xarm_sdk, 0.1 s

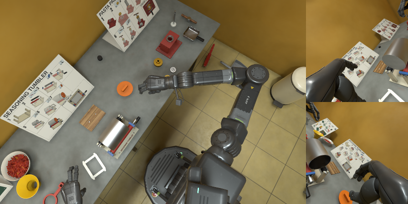R 449 -258 241, 38 26 -89, 73 50 46, 33, tips 15 23 125, 23 70 125, 6 70 126, -10 40 66, -22 39 60. L 451 255 241, 38 -26 -89, -73 50 -46, 96, tips 15 12 123, 23 -103 125, 6 -105 126, -10 -40 66, -21 -39 60. Base. Camera 213 5 1225, 17 -23 -96, -82 -58 -1
right.set_servo_cartesian([448.8, -257.7, 241.3, 152.4, 0.2, 124.1])
right.set_gripper_position(289)
right.move_thumb(15.0, 22.7, 124.7)
right.move_index(23.4, 70.3, 125.3)
right.move_middle(6.0, 70.4, 125.7)
right.move_ring(-9.9, 40.2, 65.8)
right.move_little(-21.5, 38.7, 59.5)
left.set_servo_cartesian([450.6, 254.7, 240.8, -152.5, -0.1, -124.1])
left.set_gripper_position(850)
left.move_thumb(14.8, 11.9, 123.1)
left.move_index(23.2, -103.1, 125.2)
left.move_middle(6.1, -105.0, 125.8)
left.move_ring(-9.9, -40.2, 66.4)
left.move_little(-21.0, -39.4, 60.0)
base.move(0.0, 0.0, 0.0)

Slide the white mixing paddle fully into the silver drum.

right.set_gripper_position(288)
right.move_thumb(15.1, 22.9, 123.8)
right.move_index(23.4, 69.7, 125.3)
right.move_middle(6.0, 70.3, 125.8)
right.move_ring(-9.9, 40.5, 65.5)
right.move_little(-21.0, 38.8, 58.9)
left.set_servo_cartesian([451.9, 253.7, 236.2, -153.4, 0.3, -126.1])
left.move_thumb(14.9, 12.2, 123.3)
left.move_index(23.6, -106.1, 124.0)
left.move_middle(6.3, -106.0, 125.9)
left.move_ring(-9.9, -40.2, 66.6)
left.move_little(-20.7, -39.5, 60.1)
